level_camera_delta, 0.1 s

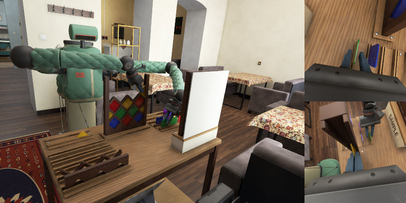R -46 295 1135, 44 82 36, 63 0 -78, 2. L 134 506 1146, -42 84 -34, -62 0 78, 24. Base. Camera 554, 2 31 95, 100 -8 0

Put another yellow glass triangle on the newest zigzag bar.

R500505501500500500498 L500500500 B500500500
